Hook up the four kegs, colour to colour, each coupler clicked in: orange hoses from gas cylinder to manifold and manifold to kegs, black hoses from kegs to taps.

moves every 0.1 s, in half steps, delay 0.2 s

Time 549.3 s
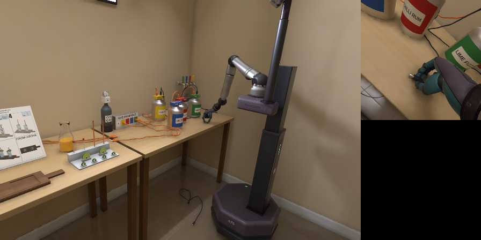C518 R571649714497599490408501540010t515535624i524560625m506560625r490540563l479539557e612511706

Rr500500497l500500498
Rl500500498
R502496500
R500474498r500501497l500501498
R498444498502500500500
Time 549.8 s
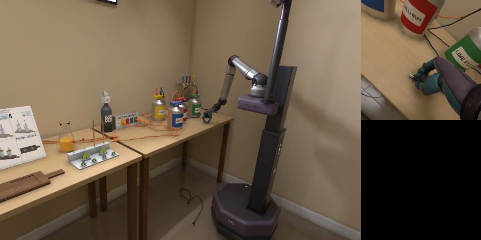C518 R571649714497599490408501540010t515535624i524560625m506560625r490540560l479540554e612511706

R489408494508496498500
R479382488519488494500m499486493r500501499l500501499
R465374479535478491500
R453380471548470486500
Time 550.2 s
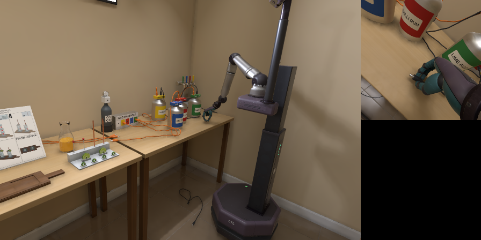C518 R570640714498600492408501539010t515535624i524560625m506560625r490541557l478541552e613500700

R446392466560466486500i497486494r499501499
R442404467567464488500
R442412467570462492500
R443420469571462496500
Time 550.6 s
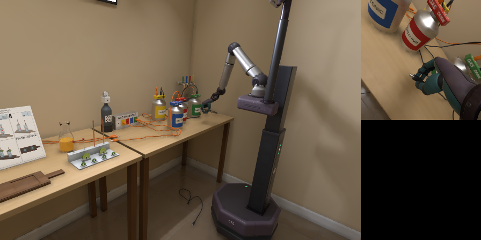C518 R564623711503599514404500527010t515535624i524560625m506560625r490542556l478542551e602486683

R443428471571460500500
R443432473572460504500
R444436475573460508500
R442440477573462510500
